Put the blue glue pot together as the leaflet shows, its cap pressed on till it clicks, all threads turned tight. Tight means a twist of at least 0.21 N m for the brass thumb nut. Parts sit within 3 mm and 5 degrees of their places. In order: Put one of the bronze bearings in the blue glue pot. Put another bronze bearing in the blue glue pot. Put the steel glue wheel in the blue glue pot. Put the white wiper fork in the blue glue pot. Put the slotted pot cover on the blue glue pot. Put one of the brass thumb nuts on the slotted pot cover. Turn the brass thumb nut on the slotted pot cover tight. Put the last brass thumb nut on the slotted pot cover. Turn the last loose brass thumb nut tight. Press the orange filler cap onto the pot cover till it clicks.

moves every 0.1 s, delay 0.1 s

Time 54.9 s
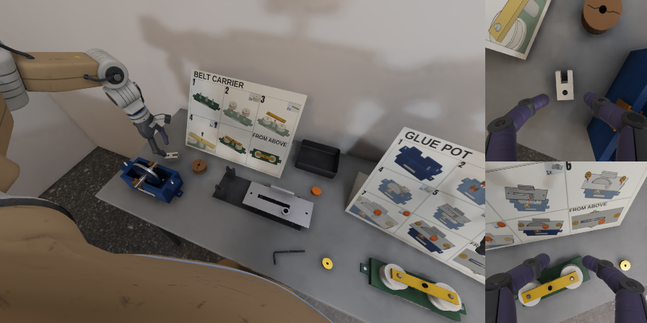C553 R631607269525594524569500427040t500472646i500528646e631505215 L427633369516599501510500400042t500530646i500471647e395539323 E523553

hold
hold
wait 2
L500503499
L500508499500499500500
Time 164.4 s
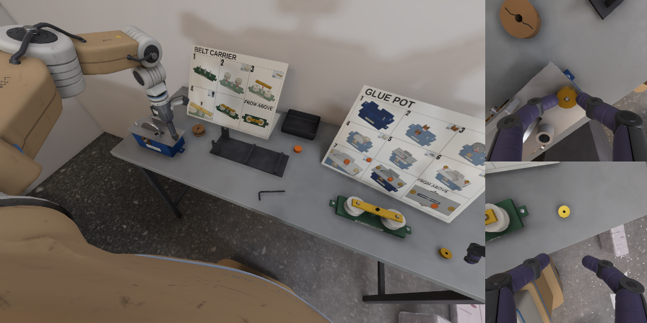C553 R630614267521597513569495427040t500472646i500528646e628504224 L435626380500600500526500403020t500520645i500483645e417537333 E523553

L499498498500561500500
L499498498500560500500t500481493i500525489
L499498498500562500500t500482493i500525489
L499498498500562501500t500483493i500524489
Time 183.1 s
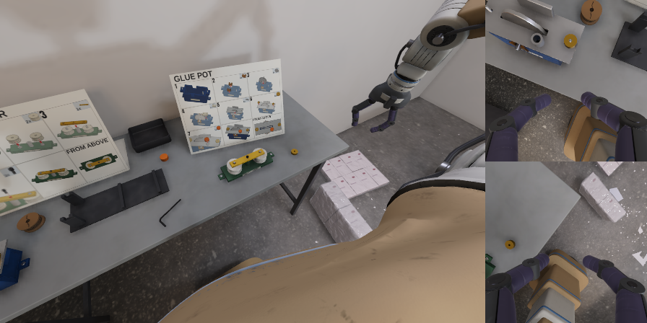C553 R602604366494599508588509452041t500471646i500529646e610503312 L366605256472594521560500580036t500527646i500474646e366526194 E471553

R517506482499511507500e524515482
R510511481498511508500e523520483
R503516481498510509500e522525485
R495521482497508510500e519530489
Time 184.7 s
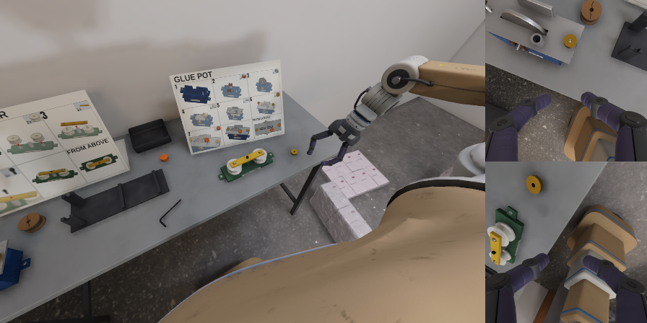C553 R561626353457589486581531450041t500471646i500529646e615543318 L366606256472594521560500580036t500527646i500474646e366527195 E471553

R482498510503486492500e473494528
R489495513505487490500e474488525
R495492515506488488500e473483522
R500488517507490488500e475480517
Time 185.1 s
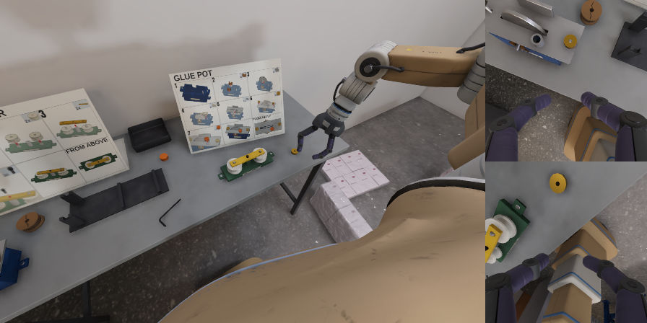C553 R556624359472595485592522468041t500471646i500529646e605537328 L366605256472594521560500580036t500527646i500474646e366526194 E471553

R503486518507492488500e479479515
R506485518507493489500e481481511
R508483518507494489500e482481509
R509484515506495491500e485482506
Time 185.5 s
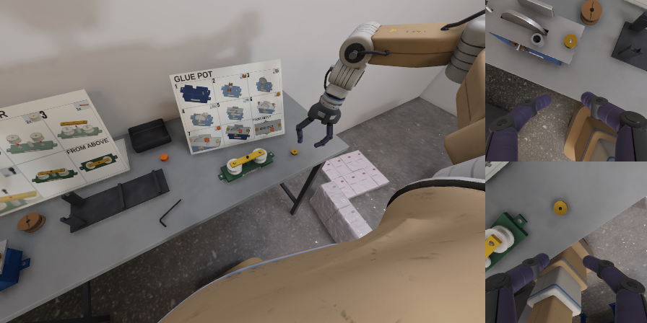C553 R559618367489599493597509479041t500471646i500529646e597529332 L366606256472594521560500580036t500527646i500474646e366526194 E471553

R509484513506496492500e487482504
R508487510505498493500
R506489508503499495500
R504494504502499497500
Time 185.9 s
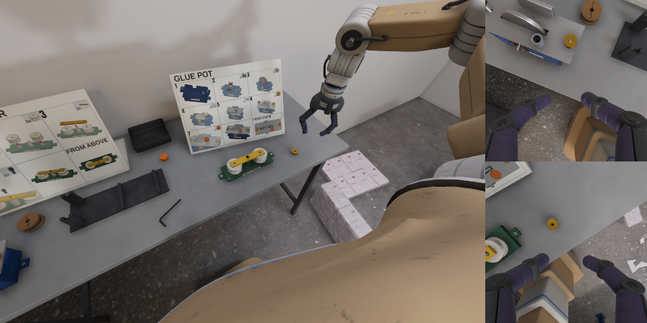C553 R563613372499600499599501484041t500471646i500529646e594524333 L366605256472594521560500580036t500527646i500474646e366526194 E471553

hold
R500498499
hold
hold
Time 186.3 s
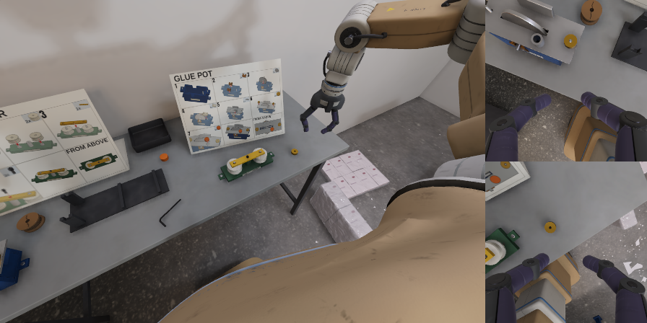C553 R563612373500600500599500484041t500471646i500529646e594523333 L366605256472594521560500580036t500527646i500474646e366526194 E471553

hold
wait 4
R497504500
R494511502
R489522506
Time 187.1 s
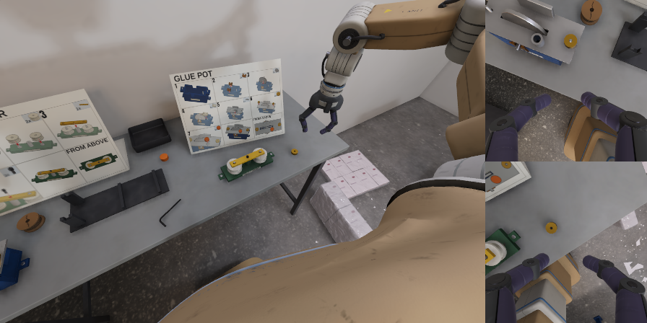C553 R562615374500600500599500484041t500471646i500529646e592524334 L366605256472594521560500580036t500527646i500474646e366526194 E471553

R485531509
R484537509e478526513
R486536507e480529510
R492528504
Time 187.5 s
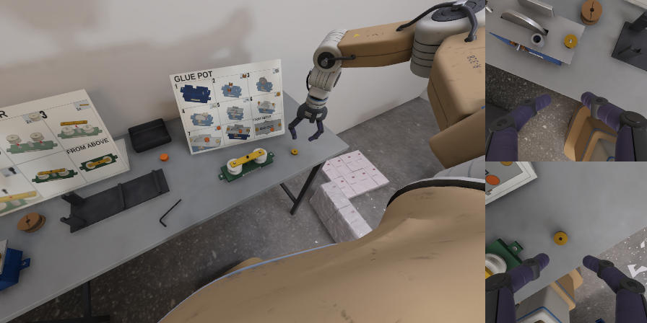C553 R555630377500600499599500484041t500471646i500529646e583534339 L366606256472594521560500580036t500527646i500474646e366527194 E471553

R497518501
R499508500
hold
hold
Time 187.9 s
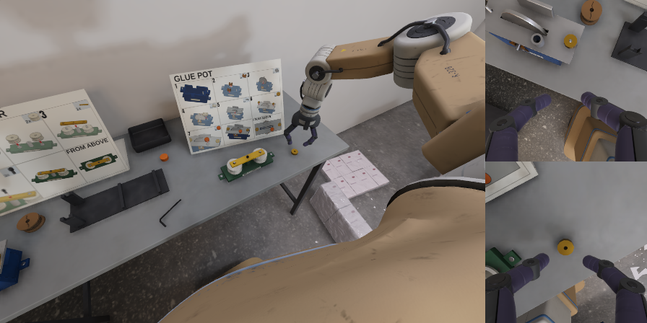C553 R554635378500600500599500484041t500471646i500529646e581537339 L366606256472594521560500580036t500527646i500474646e366526194 E471553

hold
R500503499
R500508499
R500513499
R500517498
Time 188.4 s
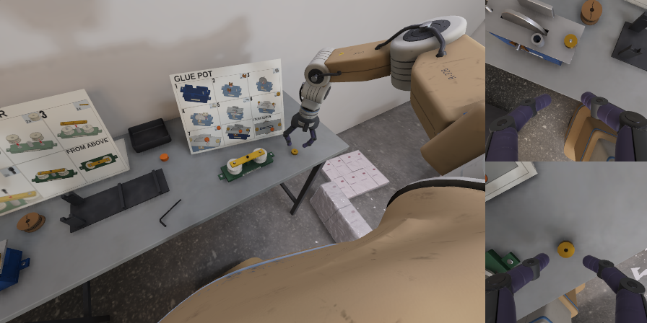C553 R554639378500600500599500484041t500471646i500529646e580539340 L366606256472594521560500580036t500527646i500474646e366526194 E471553

R500517498
R501515499
R501510500
R500506499t500506500i500495500
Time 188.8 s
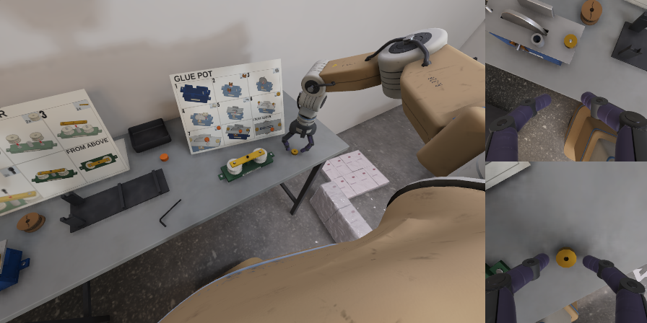C553 R554645378500600500599500484041t500471646i500529646e578543340 L366606256472594521560500580036t500527646i500474646e366526194 E471553

R500503498t500512500i500489500
Rt500512500i500489500
Rt500503499i500497499
Rt500505498i500492498
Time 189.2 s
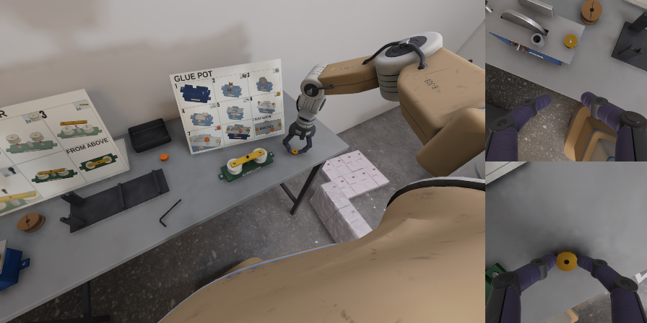C553 R554647378500600500599500484024t500480646i500521647e578544340 L366606256472594521560500580036t500527646i500474646e366526194 E471553

Rt500508496i500487495
Rt500509497i500486496
Rt500509497
hold
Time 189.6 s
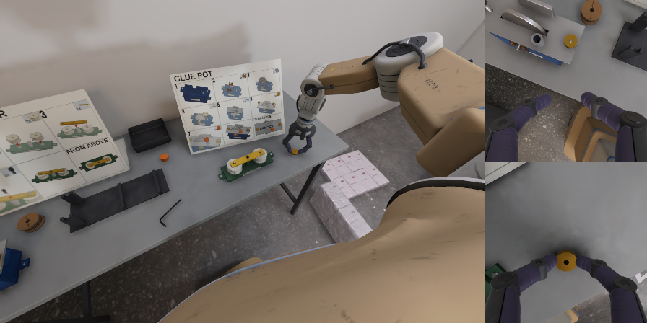C553 R554647378500600500599500484021t500481645i500519646e578544340 L366606256472594521560500580036t500527646i500474646e366526194 E471553

Rt500509497
hold
R500497499
R500493499
R500488498500499500500
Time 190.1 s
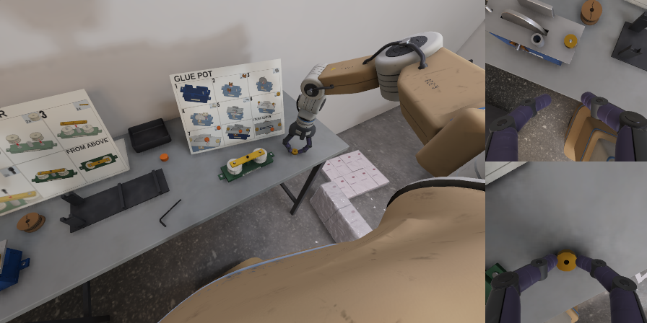C553 R554646378500600500599500484021t500481645i500519646e578543340 L366606256472594521560500580036t500527646i500474646e366526194 E471553

R496480496500498500500
R489473491500495500500
R478469484500491500500
R468471477500486500500
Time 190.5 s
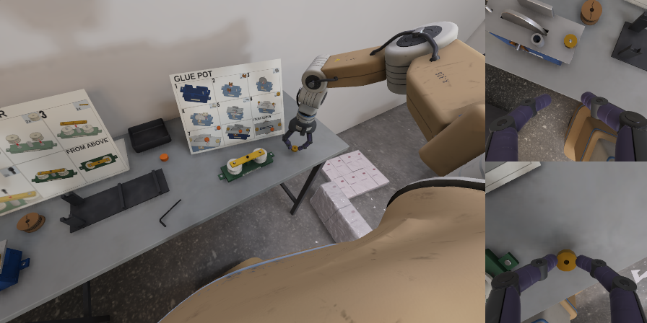C553 R550638376500600501599500490021t500482645i500519646e580537340 L366606256472594521560500580036t500527646i500474646e366526194 E471553

R458474471499483500500
R452476468499480500500
R451479466499480500500
R451480466499479500500
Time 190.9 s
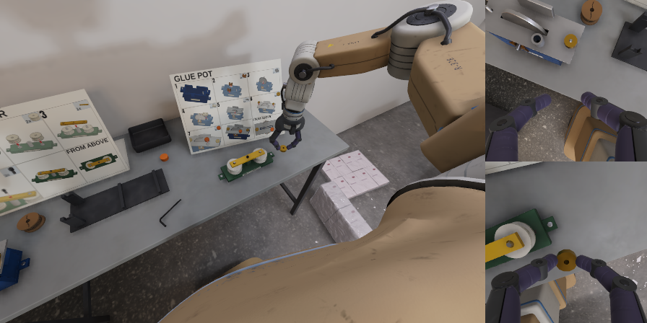C553 R533627364500600501599500515021t500482645i500519646e573531341 L366606256472594521560500580036t500527646i500474646e366526194 E471553

R454482468499480500500
R460484472500483500500e467489501
R472489479500488500500e473490499
R483493487499493500500
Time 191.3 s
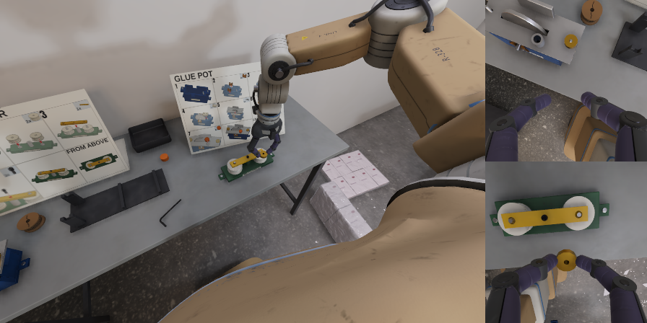C553 R514621352500600501591499541021t500482645i500519646e561527341 L366606256472594521560500580036t500527646i500474646e367527194 E471553

R493496493499497500500
hold
Ri500486495
hold
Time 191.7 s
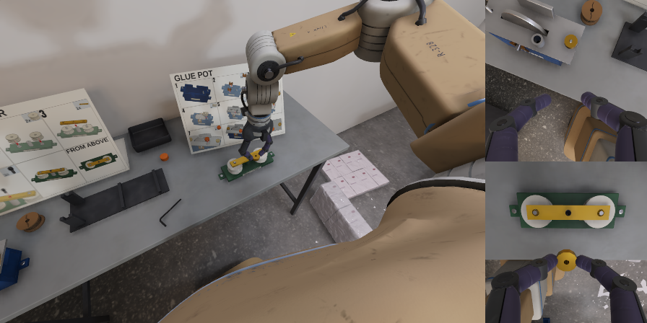C553 R511619349501600500589499545021t500482645i500519646e559525341 L366605256472594521560500580036t500527646i500474646e367526194 E471553

hold
hold
R502499500
hold
R502499500
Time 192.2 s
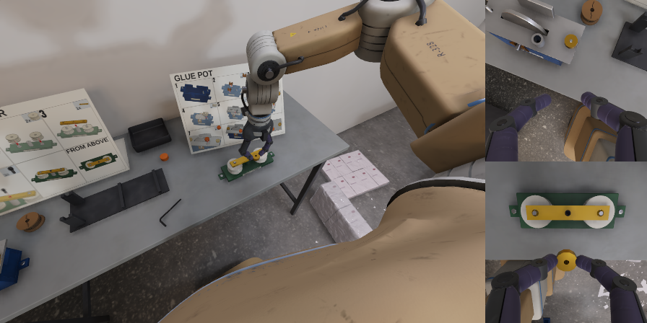C553 R511619349500600500589500545021t500482645i500519646e559525341 L366605256473594521560500580036t500527646i500474646e367526194 E471553

hold
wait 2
B503504504
B507510510
B513517518
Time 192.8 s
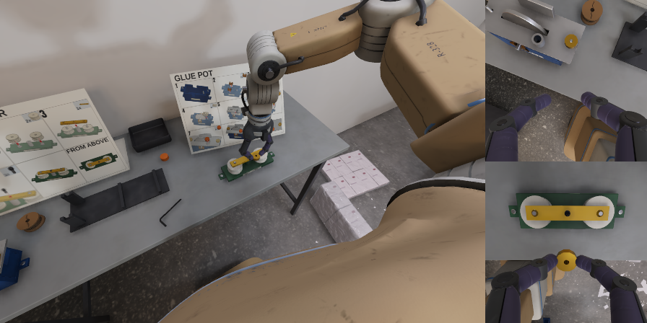C553 R511619350500600500589500545021t500482645i500519646e556525342 L366605256472594521560500580036t500527646i500474646e365526194 E471553

B517524526
B522531533
B526537539
B530544545
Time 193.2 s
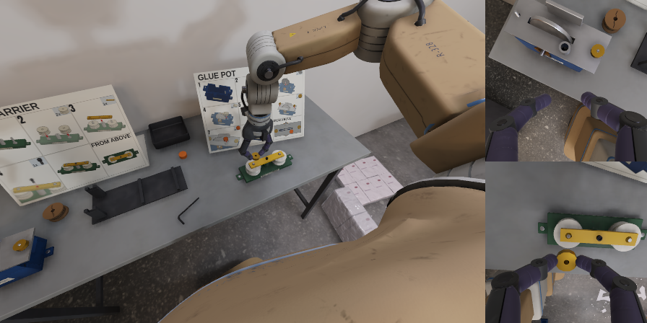C553 R511619350500600500589500545021t500482645i500519646e554526342 L366605256472594521560500580036t500527646i500474646e364526192 E471553

B534549550
B537553555
B538555557
B540560561
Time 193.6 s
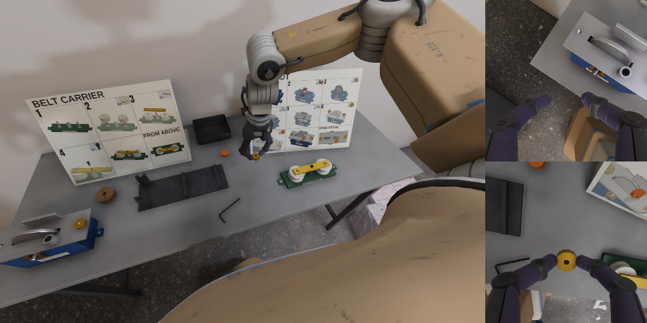C553 R511619350500600500589500545021t500482645i500519646e552525343 L366605256472594521560500580036t500527646i500474646e363526191 E471553

B540560562
B540560562
B539559561
B538557559
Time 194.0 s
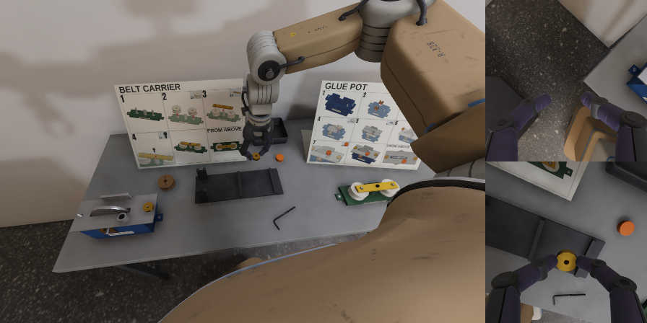C553 R512619349501600500589499545021t500482645i500519646e553525342 L366605255473594521560500580036t500527646i500474646e365526191 E471553

B538556557
B535552553
R502499499500500501500 B533548549
B529542544
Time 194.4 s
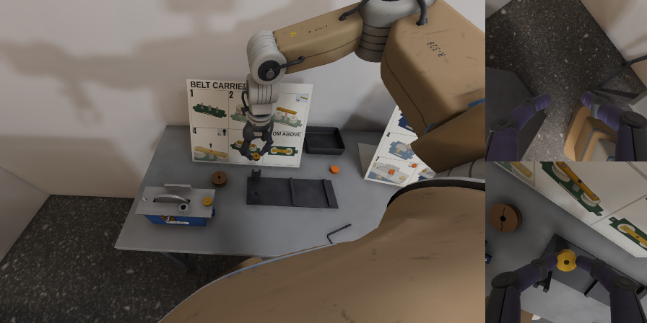C553 R511619349500600500589500545021t500482645i500519646e555525342 L366605255473594521560500580036t500527646i500474646e365526192 E471553

B525535537
B521530531
B516523524
B511515516
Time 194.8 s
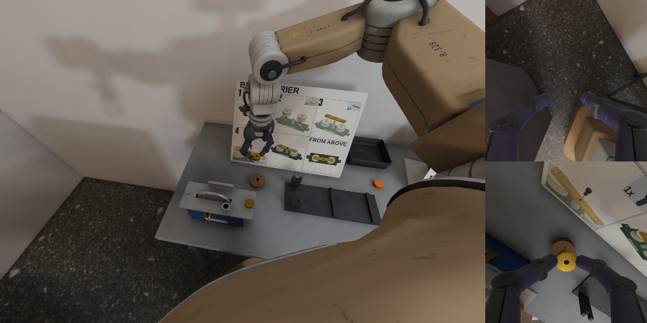C553 R512619349500600500589500545021t500482645i500519646e559525342 L367605256473594521560499580036t500527646i500474646e367526193 E471553

B506508509
hold
hold
hold
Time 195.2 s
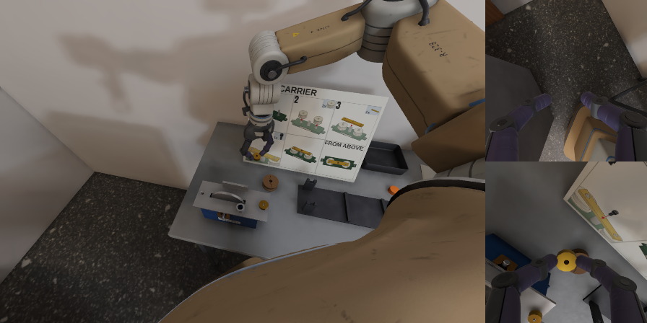C553 R512619349500600500589500545021t500482645i500519646e560526341 L367605256472594521560500580036t500527646i500474646e367526194 E471553

hold
hold
hold
hold
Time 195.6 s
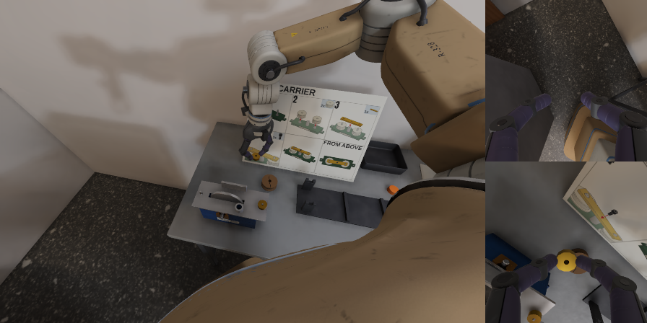C553 R511619349500600500589500545021t500482645i500519646e559526341 L366605256473594521560500580036t500527646i500474646e367526194 E471553

R501498499t500508498
R495495497500498500500
R488491493500495500500
R475487487500490500500
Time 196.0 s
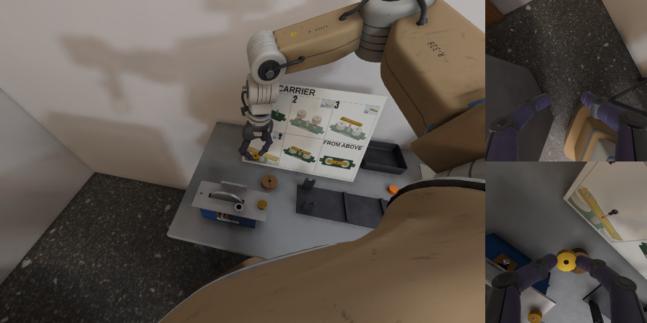C553 R509618349500600500588500547021t500481646i500519646e557525341 L366605256472594521560500580036t500527646i500474646e367526194 E471553

R464485480500485500500
R454486473500481500500
R450490468500479500500
R449498464500478500500
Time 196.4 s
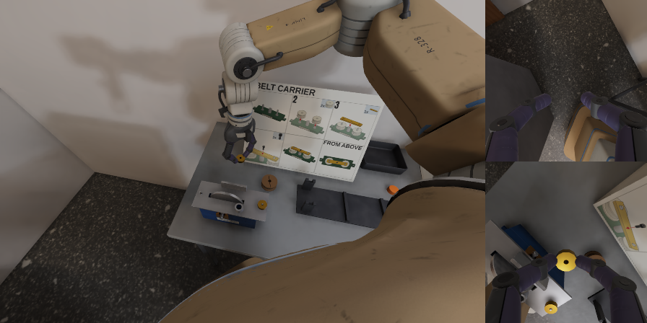C553 R493613340500600500575500566021t500481646i500519646e540521337 L366605256472594521560500580036t500527646i500474646e367526194 E471553

R453505462500479501500
R460512463500481501500
R469515468500485501500
R479514477500489501500
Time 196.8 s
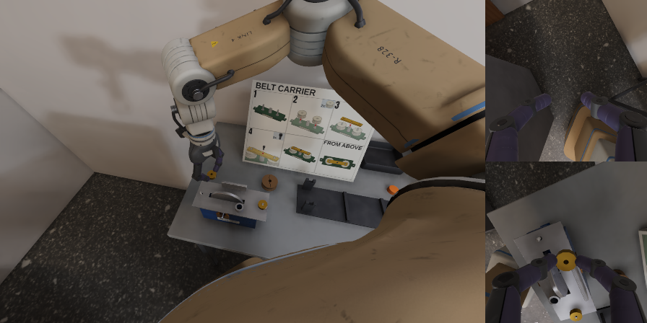C553 R474616325501600500553500585021t500481646i500519646e521525329 L366605256472594521560500580036t500527646i500474646e367526195 E471553

R489510487500494501500
R496505493
hold
hold
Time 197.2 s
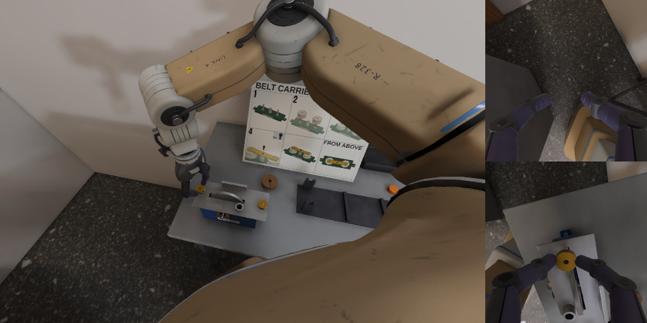C553 R469620320500600500546500589021t500481646i500519646e518527327 L366605256472594521560500580036t500527646i500474646e367526195 E471553

hold
R501500500
R500501502499500498500
R500502502498500498500
R500503501
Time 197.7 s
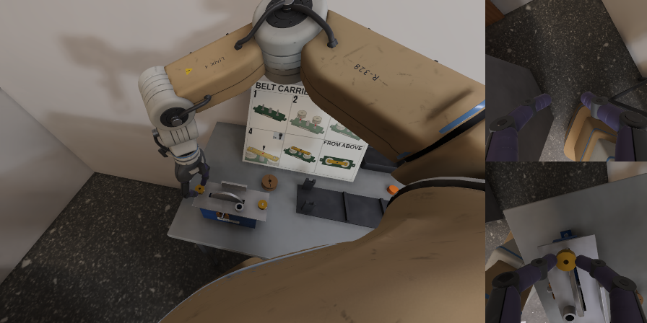C553 R469621320501600499546500589021t500481646i500519646e516527326 L366605256472594521560500580036t500527646i500474646e367526195 E471553

R502504500500500499500
R502503499
R501503499
R501503499
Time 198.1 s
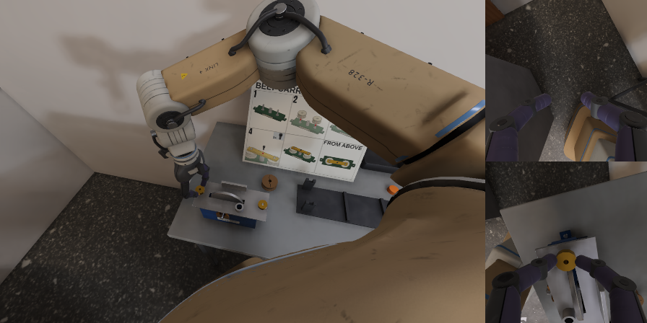C553 R469623320503600498546500589021t500481646i500519646e515529325 L366605256473594521560500580036t500527646i500474646e367526195 E471553

R502503500
R502503500
R502503500
R502503499
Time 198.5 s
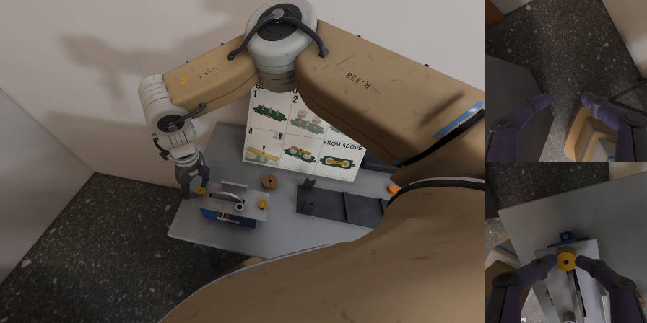C553 R469625320503600498546500589021t500481646i500519646e515530325 L366605256473594521560500580036t500527646i500474646e367526195 E471553

R502502499
R502499499
hold
hold
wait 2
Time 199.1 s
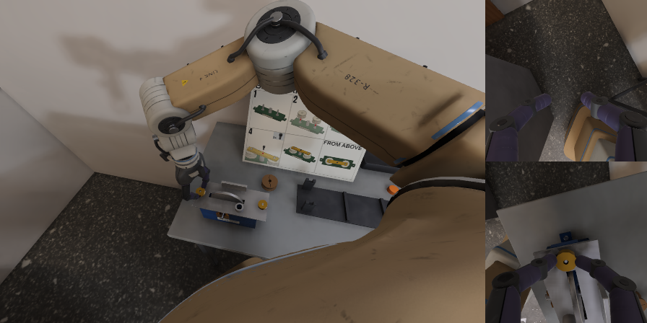C553 R469625320503600498546500589021t500481646i500518646e515530325 L366605256473594521560500580036t500527646i500474646e367526195 E471553

R501499500
hold
R502499499501509501500
R502499499502523503500
R501499499502539502500t500508497i500488496
R501499499501552501500e501508502
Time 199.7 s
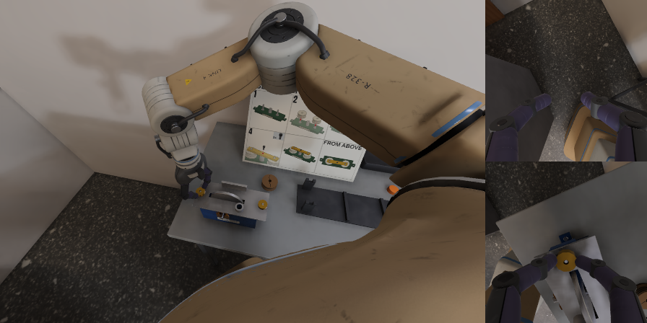C553 R468625320500600500572500570021t500481646i500519646e517532327 L366605256473594521560500580036t500527646i500474646e367526195 E471553

R501499499500557501500e500502500
R501499499500560500500e498501499
R501499499500562500500i500487495e498502499
R501499499500562500500t500508497i500486495e498502499
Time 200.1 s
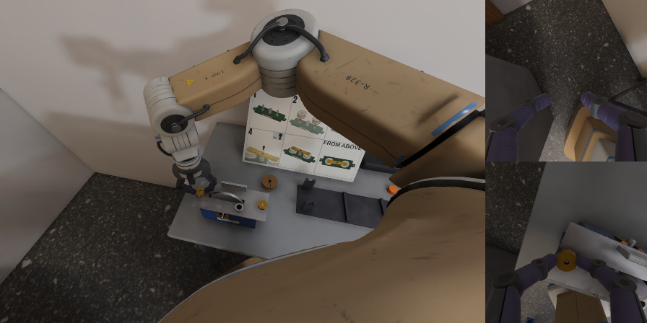C553 R468625320500600500600500491021t500482646i500519646e517533327 L366605256473594521560500580036t500527646i500474646e367526195 E471553

R501499499500560501500e499499499
R501499499500561501500t500509497i500484494e498497497
R501499499499560500500
R500499499499560500500e498504499
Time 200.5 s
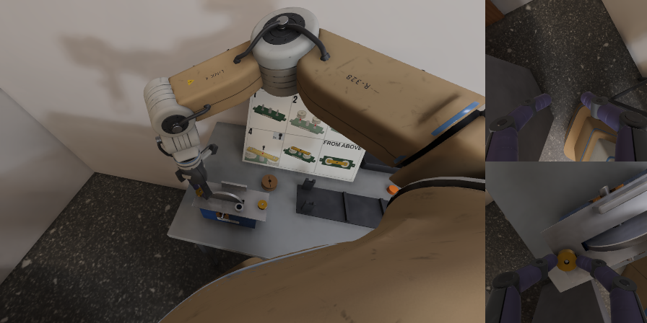C553 R469626320500600500557500418021t500482646i500519646e517533327 L366606256473594521560500580036t500527646i500474646e367526195 E471553

R500499499500560500500e497501498
R500499499500560500500e497498498
R500499499500561501500e499499499
R500499499500561501500e499500499
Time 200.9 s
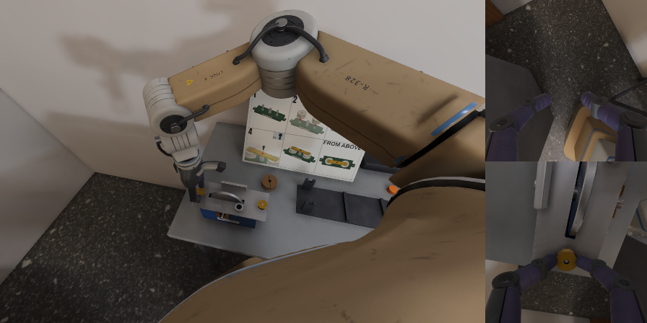C553 R469626320500600500473500404021t500481646i500519646e517533327 L366605256472594521560500580036t500527646i500474646e367526195 E471553

R500499499500561501500e499501499
R500499500499560500500e498501498
R500499500499561500500e498501498
R500499500500560501500e500503499
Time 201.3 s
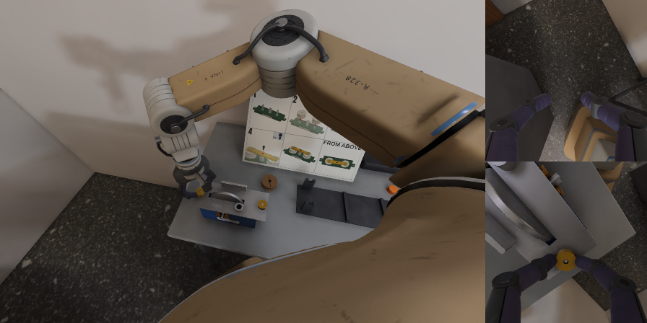C553 R469626320500600500408500461021t500481646i500518645e517533327 L366605256473594521560500580036t500527646i500474646e367526195 E471553

R500499500500560501500e500501500
R501499500500561501500i500487495e500502500
R501499501500561500500e498501500
R501499501500561500500i500488496
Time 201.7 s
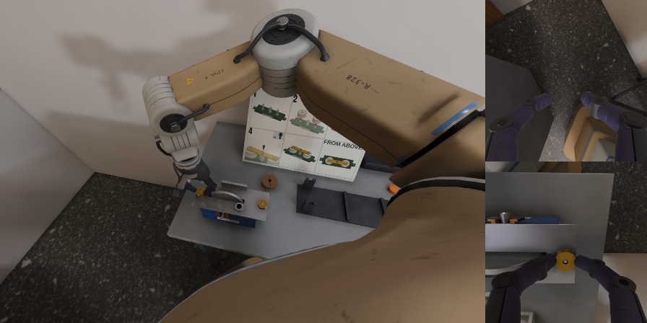C553 R468626320500600500411500545021t500480646i500518645e517534327 L366605256472594521560500580036t500527646i500474646e367526195 E471553

R501499500500544500500t500505498i500494498
R501498500500519501500t500499500i500501500
R501498500500489501500t500498500i500502500
R501498500500465500500t500496500i500504500e496489497
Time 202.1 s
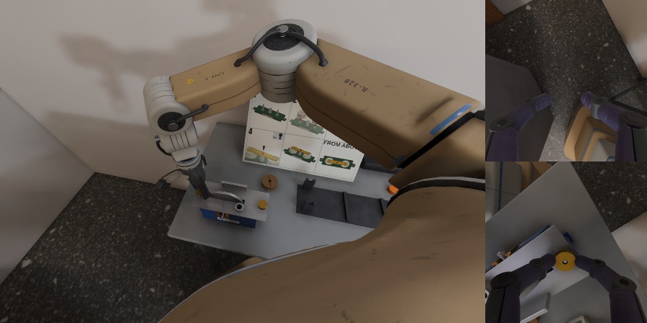C553 R468625320500600500429500570025t500478646i500519646e517535327 L366605256473594521560500580036t500527646i500474646e367526195 E471553

R502498499501450500500t500495499i500506500
R502498499501443500500t500495500i500506501
R502499500500440500500t500497500
R502499500500438500500t500499500e496487495
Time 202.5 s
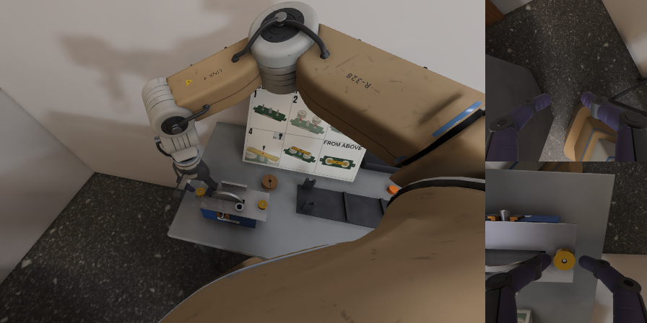C553 R468626320500600500400500499036t500473646i500525646e516530326 L366605256473594521560500580036t500527646i500474646e367526195 E471553

R502498500500439500500t500501500
R502498499500439500500
R502499499500440500500
R502499499500439500500
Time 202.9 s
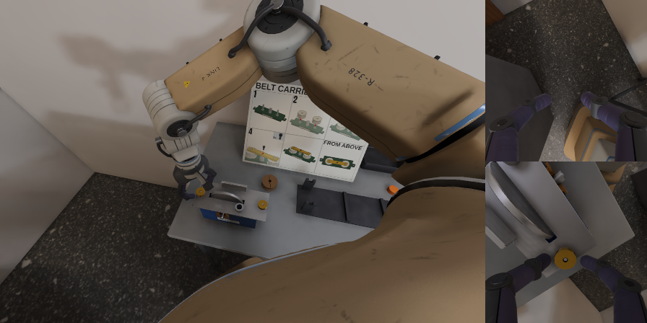C553 R469626320500600500438500421036t500474646i500525647e515525324 L366605256473594521560500580036t500527646i500474646e367526195 E471553

R501498499500439500500e497498497
R501498499500438500500e499504500
R502499500500440500500
R502499500500439500500e498499498
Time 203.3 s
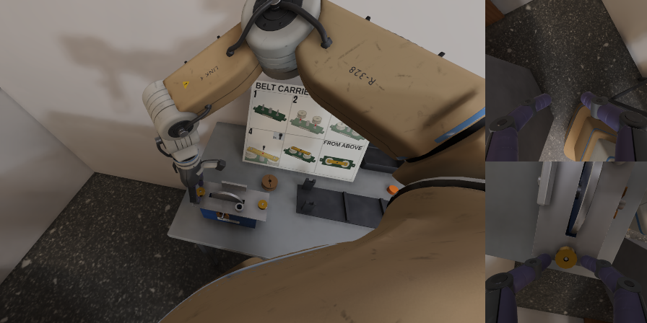C553 R468625320500600500522500402035t500474646i500525647e514523323 L366605256473594521560500580036t500527646i500474646e367526195 E471553

R502498499500438501500e498502499
R502499500501440501500e500504501
R502499500501439500500
R501499499500440500500e498500498
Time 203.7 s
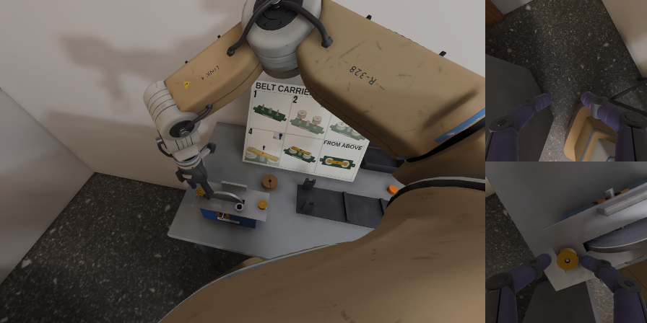C553 R469625320500600500590500456035t500474646i500525647e514523323 L366605256473594521560500580036t500527646i500474646e367526195 E471553

R501498499500439500500e499503500
R502499499500439500500e500504501
R502499500500440500500e499500499
R502499499500438501500e499500499
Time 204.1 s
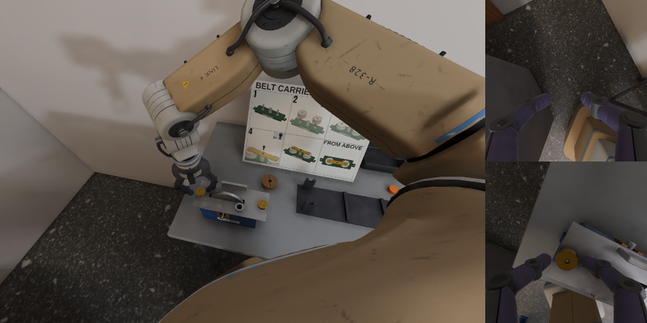C553 R469625320500600500590500543035t500474646i500525647e514523323 L366605256473594521560500580036t500527646i500474646e367526195 E471553

R501498499500439501500e498502499
R501498500501439500500e499502500
R502499500501439500500
R502499499500440500500
